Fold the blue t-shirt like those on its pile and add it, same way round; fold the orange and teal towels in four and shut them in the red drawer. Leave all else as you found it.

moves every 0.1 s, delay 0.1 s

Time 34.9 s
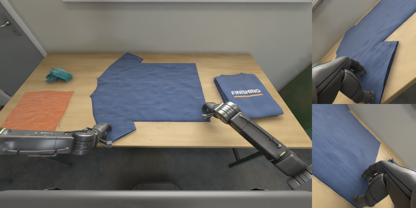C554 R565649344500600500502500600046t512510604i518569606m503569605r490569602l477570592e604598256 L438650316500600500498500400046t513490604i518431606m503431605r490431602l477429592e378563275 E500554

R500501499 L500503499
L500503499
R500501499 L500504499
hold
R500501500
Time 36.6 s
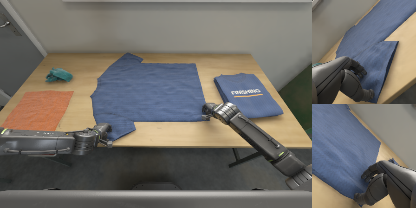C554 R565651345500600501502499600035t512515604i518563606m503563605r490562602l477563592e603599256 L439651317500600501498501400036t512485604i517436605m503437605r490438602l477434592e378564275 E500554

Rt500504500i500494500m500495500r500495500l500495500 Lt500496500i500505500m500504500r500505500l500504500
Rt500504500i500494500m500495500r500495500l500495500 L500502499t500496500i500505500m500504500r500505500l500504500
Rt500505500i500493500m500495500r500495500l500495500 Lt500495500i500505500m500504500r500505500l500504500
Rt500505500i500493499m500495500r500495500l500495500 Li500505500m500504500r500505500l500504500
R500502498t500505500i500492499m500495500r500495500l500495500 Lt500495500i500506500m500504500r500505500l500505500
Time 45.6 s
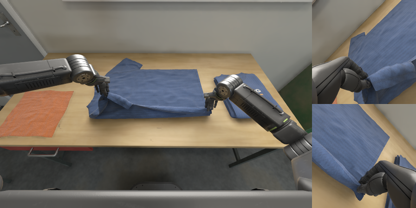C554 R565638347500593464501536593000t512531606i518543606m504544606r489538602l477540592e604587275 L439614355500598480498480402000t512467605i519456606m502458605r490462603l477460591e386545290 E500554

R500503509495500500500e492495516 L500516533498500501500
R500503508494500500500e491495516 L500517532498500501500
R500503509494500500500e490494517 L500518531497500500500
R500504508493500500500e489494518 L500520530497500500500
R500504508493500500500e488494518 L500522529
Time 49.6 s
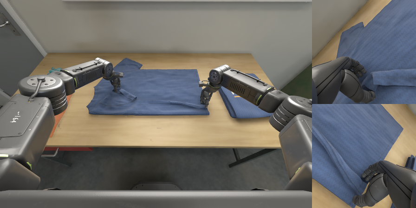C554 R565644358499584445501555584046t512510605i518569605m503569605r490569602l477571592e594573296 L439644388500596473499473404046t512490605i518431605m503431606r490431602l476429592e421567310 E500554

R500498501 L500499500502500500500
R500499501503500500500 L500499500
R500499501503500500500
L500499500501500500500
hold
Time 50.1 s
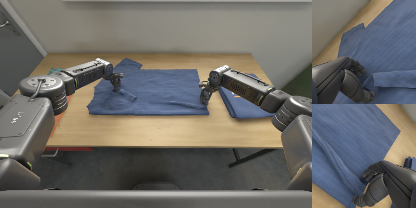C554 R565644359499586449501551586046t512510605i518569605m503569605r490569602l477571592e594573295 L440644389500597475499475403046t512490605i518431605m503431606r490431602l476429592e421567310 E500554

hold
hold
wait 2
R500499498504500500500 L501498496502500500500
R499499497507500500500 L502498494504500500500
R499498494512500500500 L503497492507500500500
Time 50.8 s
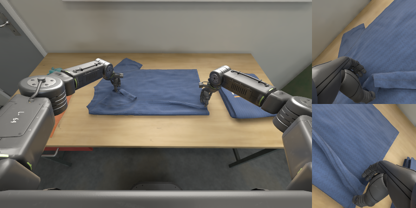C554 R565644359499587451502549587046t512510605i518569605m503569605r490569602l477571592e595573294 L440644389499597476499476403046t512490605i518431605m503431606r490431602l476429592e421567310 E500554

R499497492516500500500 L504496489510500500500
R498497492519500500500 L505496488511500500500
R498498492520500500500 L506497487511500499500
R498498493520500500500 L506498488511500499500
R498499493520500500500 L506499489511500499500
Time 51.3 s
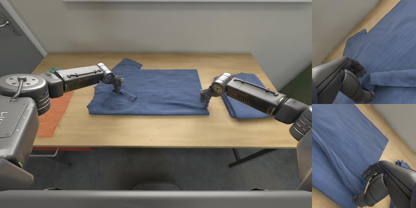C554 R565644358500596472502528596046t512510605i518569605m503569605r490569602l477571592e603573287 L441643386499599489499489401046t512490605i518431605m503431606r490431602l476429592e412563308 E500554

R498499494520500500500 L506499490512500499500e486499492
R498499494520500500500 L506500490513500499500e487503492
R498500494520500500500 L506501490514500500500e488508491
R498501495521500500500 L506503491515500500500e489513489
R498502495521500500500 L506504492515500500500
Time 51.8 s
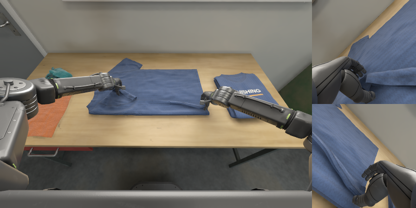C554 R564644357501600500502500600046t512510605i518569605m503569605r490569602l477570592e609575279 L444643384500600507499507400046t512490605i518431605m503431606r490431602l476429592e405563304 E500554

R498503495520500500500 L505505493515500499500
R499504496517500500500 L504506494513500499500
R499503497514499500500 L503505496511501500500
R499502498
R499500499505500500500
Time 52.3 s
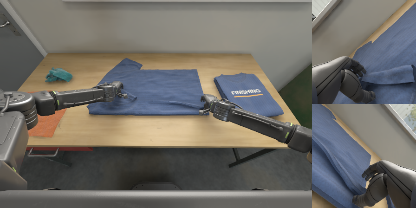C554 R564645357501597524502476597046t512510605i518569605m503569605r490569602l477570592e611580272 L446646382500597524499524403046t512490605i518431605m503431606r490431602l476429592e402570300 E500554

R499500499
hold
hold
hold
R500499499 B503500500
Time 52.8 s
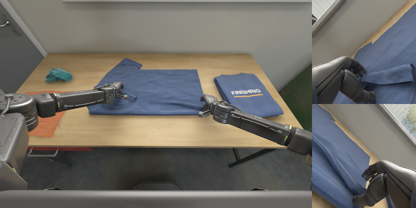C554 R563646357501596526502474596046t512510605i518569605m503569605r490569602l477570592e610581271 L446646382500596526498526404046t512490605i518431605m503431606r490431602l476429592e402572299 E500554

B513500500
B525500500
B537500500
B543500500
B545500500
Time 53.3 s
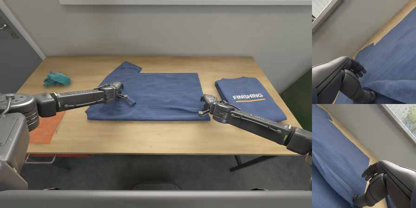C554 R563646358501596527502473596046t512510605i518569605m503569605r490569602l477570592e610581270 L446646383500596526498526404046t512490605i518431605m503431606r490431602l476429592e402572298 E500554

B541500500
B533500500
B520500500
hold
hold
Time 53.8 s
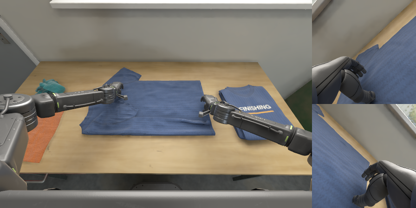C554 R564646356501597526502474597046t512510605i518569605m503569605r490569602l477570592e611580268 L446646381500597526498526403046t512490605i518431605m503431606r490431602l476429592e401571297 E500554

hold
hold
hold
hold
hold
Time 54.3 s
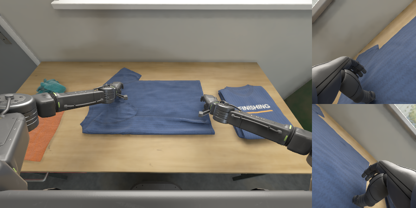C554 R564646357501596526502474596046t512510605i518569605m503569605r490569602l477570592e610581271 L446646382500597526498526403046t512490605i518431605m503431606r490431602l476429592e402572299 E500554

hold
hold
hold
hold
R498495498 L499497501
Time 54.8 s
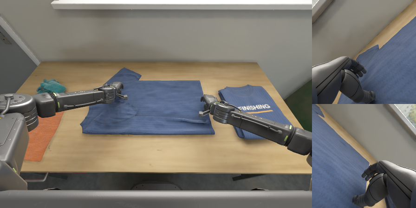C554 R564646357501596526502474596046t512510605i518569605m503569605r490569602l477570592e610581271 L446646382500596526498526404046t512490605i518431605m503431606r490431602l476429592e402572299 E500554

R496489495 L499494502499500500500
R493482490 L498491504498500500500
R491480485 L497489505497500500500
R487482479 L497489506
R485488475 L497490506497500499500
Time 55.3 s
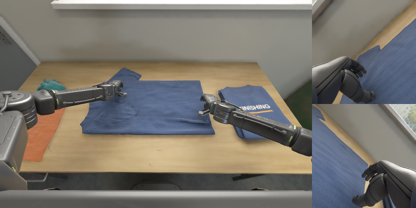C554 R561641354501596526502473596046t512510605i518569605m503569605r490569602l477570592e612579270 L445644384500597524498524403046t512490605i518431605m503431606r490431602l476429592e402570300 E500554

R484494471499499500500 L497493504
R485497469 L498494503498499500500
R486499468 L498496501498500500500
R486500468 L498496501
R486502469500500501500 L498496501498500500500
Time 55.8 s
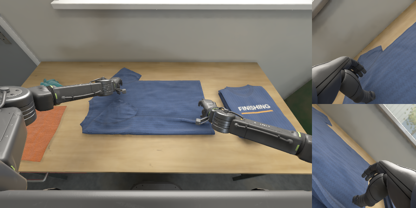C554 R555639343501597526501474597046t512510605i518569605m503569605r490569602l477570592e614579266 L444641385500598521499521402046t512490605i518431605m503431606r490431602l476429592e402567301 E500554

R486504470e500504494 L497495502498500500500
R488512475e498507496 L497495502497500500500
R491519483500500500500 L496494503496500500500
R495521496 L495493504496500500500
R497517510 L495492505495500500500
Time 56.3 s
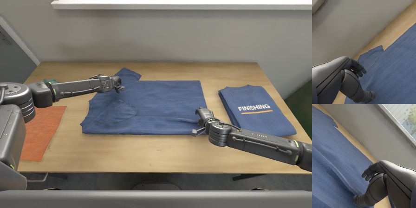C554 R551643333500597526502474597046t512510605i518569605m503569605r490569602l477570592e613581264 L443640387501599517498517401046t512490605i518431605m503431606r490431602l476429592e403565302 E500554

R498510522 L496492504495500500500
R499505529 L496492504496500500500
R500501532 L497494502497500500500
R500500533 L497495502498500500500
R500498533 L497495501498500500500
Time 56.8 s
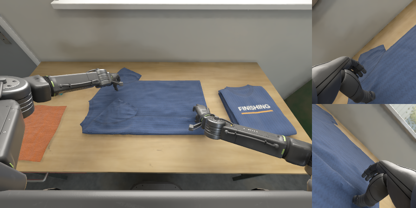C554 R550647342500597526501474597046t512510605i518569605m503569605r490569602l477570592e610585267 L441637388501599511498511401046t512490605i518431605m503431606r490431602l476429592e404561304 E500554

R500498533e489500520 L497496501497500500500
R502495532499500500500 L497495502
R503491532497500500500 L498495502497500500500
R505486529495500500500 L498495502
R505482527494500500500 L498495501497500500500
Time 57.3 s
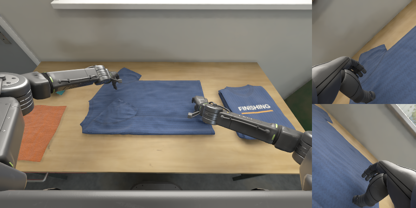C554 R551645356500597524501476597046t512510605i518569605m503569605r490569602l477570592e606584275 L440635389501600508498508400046t512490605i518431605m503431606r490431602l476429592e404559305 E500554

R505481521495500500500 L498496501
R505483515496500500500
R504489508 L499498500
hold
hold
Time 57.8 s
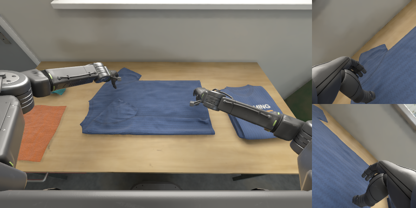C554 R553639363500598518501482598046t512510605i518569605m503569605r490569602l477570592e605580280 L440635390501600506498506400046t512490605i518431605m503431606r490431602l476429592e405558305 E500554

R500498500
hold
hold
B503500497
B512500487
B525500474
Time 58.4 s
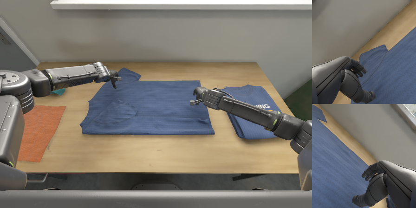C554 R553639364500598518501482598046t512510605i518569605m503569605r490569602l477570592e605580281 L440634390501600506498506400046t512490605i518431605m503431606r490431602l476429592e405558305 E500554

L501501502 B536500463
L501502503499500501500 B543499457
B544499456
B540499460
B531500468
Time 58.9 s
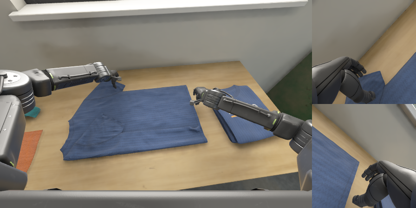C554 R553639363500599517501483599046t512510605i518569605m503569605r490569602l477570592e604580279 L440635390500600505498505400046t512490605i518431605m503431606r490431602l476429592e405558301 E500554

B519500480
hold
L499498496
hold
hold
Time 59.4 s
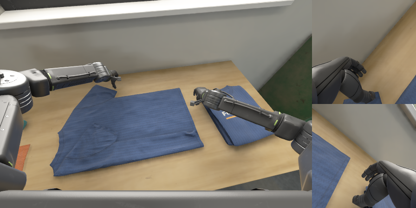C554 R553639363500598518501482598046t512510605i518569605m503569605r490569602l477570592e605580280 L440634390500600505498505400046t512490605i518431605m503431606r490431602l476429592e405558305 E500554

hold
R500501501
hold
hold
hold
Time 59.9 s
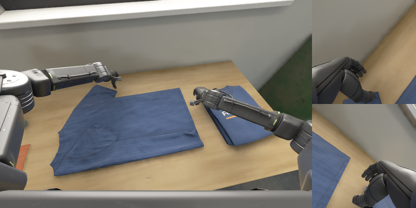C554 R553639363500598517501483598046t512510605i518569605m503569605r490569602l477570592e605580280 L440635390500600505498505400046t512490605i518431605m503431606r490431602l476429592e405558305 E500554

hold
hold
R496500504499499500500t500502500i500498500m500498500r500498500 L494500500500499500500t500498500i500502500m500502500r500502500
R492499508t500505500i500495500m500495500r500495500l500496500 L487501500t500495500i500505500m500505500r500505500l500504500
R485499515498497500500 L478502502499497500500t500499500i500502500m500502500
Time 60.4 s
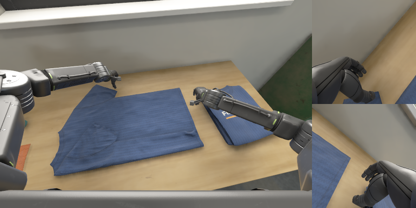C554 R553639364500599517501483599045t513511605i518568605m503568605r490568602l477570592e605580280 L439634390500600505499505400044t512489605i518432605m503432606r490432602l476429592e405558305 E500554

R480500520497496500500t500505500i500498500m500499500l500496500 L470503503499496500500t501490499i500505500m500503499l500504500
R477501524496495499500t501516497i500492499m500496499 L465504504499495500500t500498500i500502500m500502500l501500500
R476501526496495499500t500504499i500497500m500498500 L463504504499495500500t500491499i500505500m500504500l500501500
R476501526496495499500t500497500i500501500m500499500 L463505504499495500500t500502500i500501500m500501500
R476501526496495500500i500503500 L463505504499495500500i500499500
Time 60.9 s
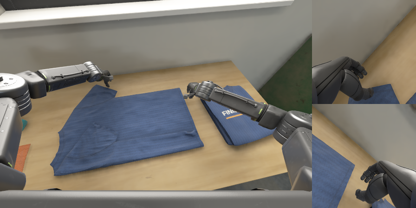C554 R545640372500599512495488599027t513522603i517561605m503562605r490564602l477566592e597581288 L427636392500600504504504400031t513481604i518438605m503437605r490435602l477434592e403559304 E500554

R476502526495495500500i500502500 L463505504499494500500i500498500e503506501
R476503525494494500500 L464506504499493500500m500499500e505507501
R477504524493492499500 L465509504498492500500e510510504
R479506522493491499500 L467512504498492500500
R482511518495493500500 L471517504498493500500
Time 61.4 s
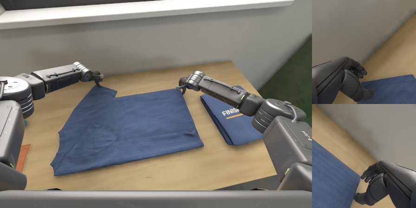C554 R536641383500600504487496599035t513515604i518563605m503563605r490564602l477566592e585580298 L412639394500600501513501401035t513484604i518436605m503436605r490435602l476434592e404561303 E500554

R486516513 L476522503
R491519507 L485524502
R495518503500500500500 L491521500
R498512500 L496514498
hold
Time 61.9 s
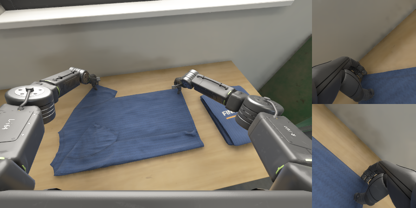C554 R531648387500600500482500598035t513515604i518563605m503563605r490564602l477566592e574581303 L404648396500600500518499402036t513484604i518436605m503436605r490435602l476434592e412571305 E500554

hold
hold
hold
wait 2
L503498497
L503497496
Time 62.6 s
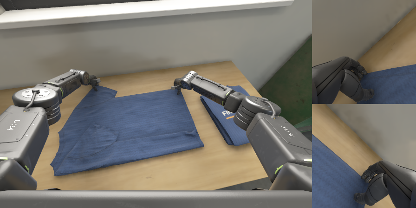C554 R531649387500600500482500598035t513515604i518563605m503563605r490564602l477566592e573582303 L404649396500600500518500402036t513484604i518436605m503436605r490435602l476434592e414573305 E500554

hold
hold
hold
hold
hold
R500500499 L501500498
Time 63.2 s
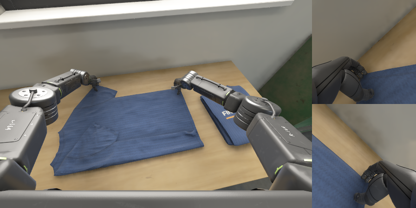C554 R531649387500600500482500598035t513515604i518563605m503563605r490564602l477566592e573582303 L404649396500600500518500402036t513484604i518436605m503436605r490435602l476434592e413572305 E500554

R500501499 L501501498
L502502497
R501501498 L502502497
R501501498 L502502497
L501503497
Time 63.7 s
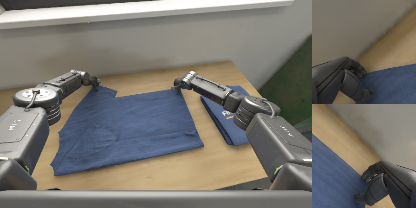C554 R531650387500600500482500598035t513515604i518563605m503563605r490564602l477566592e573582303 L404650396500600500518500402036t513484604i518436605m503436605r490435602l476434592e414573305 E500554

R501501499 L501503497
R500501499 L501503497
R500502499
R499503499 L501502497t500501501
hold
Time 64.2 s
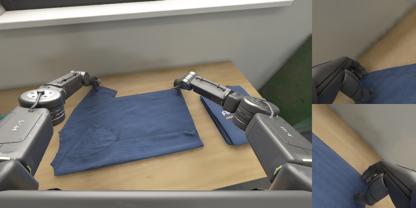C554 R531650388500600500482500598035t513515604i518563605m503563605r490564602l477566592e572582303 L404650396500600500518500402036t513485604i518437605m503437605r490435602l476434592e416575306 E500554

Li500499501
Lt499501500m500499501
R500501499 L501502497
Rm500501500
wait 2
Rt500505500i500495500m500496500r500495500l500496500 Lt500495500i500506500m500505500r500505500l501504500
R500502499 L501501497
Rm500496500r500495500 Lt500495500i500506500m500505500r500505500
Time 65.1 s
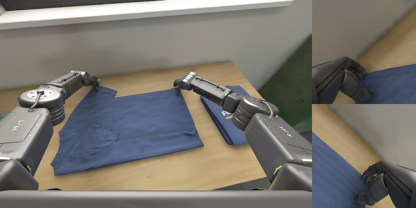C554 R531651388500600500482500598035t513516604i518563605m503563605r490563602l477565592e572583304 L404650397500600501518501402035t512485605i518437606m503437605r490436602l477435592e416575306 E500554

Rt500505500i500495500m500496500r500494500l500496500 Lt500495500i500507500m500505500r500505500l500503500
Rm500496500l500496500 L501502497t500495500i500507500m500505500r500505500l500504500
Rt500505500i500495500m500496500r500494500l500496500 Lt500494500i500507500m500505500r500505500
R500501500t500506500i500495500m500496500r500494500l500495500 Lt500494500i500507500m500505500r500505500l500504500
Ri500495500m500496500r500494500l500495500 L501502497t500494500i500507500m500505500r500505500l500505500
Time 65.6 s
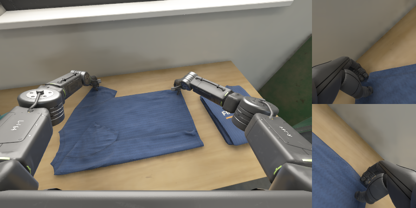C554 R531650388500600500482500598024t512519605i518555605m503556605r490554602l477558592e572583304 L404650397500600500518500402020t513478605i518446606m503446605r490445602l477441592e416575306 E500554

R500502500t500506500i500495500m500496500r500494500l500494500 Lt500493499i500508499m500505499r500505500l500505500
Rt500507500i500495500m500496501r500494500l500494500 L501502497t500493499i500508499m500506500r500505500l500506500
R500502499t500507499i500494499m500496500r500494500l500494500 L501501497t500493499i500507499m500505500r500505500l500506500
Rt501508499i500494500m500495500r500494499l500494500 Li500506499m500505500r500505500l500506500
Rt501508499i500494500m500494500r500494499l500494500 L501501498t500495500i500505499m500505500r500505500l500506500
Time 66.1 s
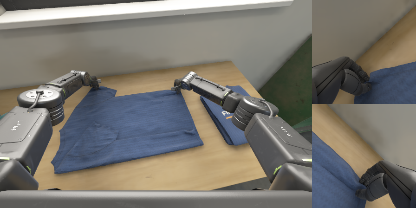C554 R531650388500600500482500598013t512524605i518549606m503551606r490545603l477550592e572583304 L404650396500600500518500402004t512471605i518456606m503453605r490452602l477449592e416575306 E500554

Ri500495500m500495500r500495500l500494500 L501502498t500494500i500505499m500505500r500505500l500506500
R500501499t500506500i500493499m500495500l501494499 Lt500496500m500505500r500505500l500506500
Rt500506500i500494498m500494500r500498500 L501502497t501490497i499505498m500502499r500505500l500506499
R500502499t500507499m500494499 Lt502476490i498513494m501506496
Rt500505499i500499500m500497499l500499500 Lt505464481i497519490m501509494
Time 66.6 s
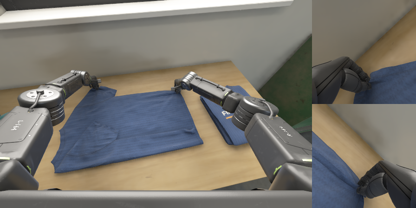C554 R530650388500600500482500598001t512529606i518542605m503544606r490539602l477541592e572583304 L404650396500600500518500402000t512470606i518458605m503458606r490460602l476458592e416575306 E500554

Rt502519493i499491497m500495497 L500501498t506461477i497522488m501511494
Rt504532485i498484493m501492495
Rt506540477i497479489m501489494 L501501498
L501502498
hold
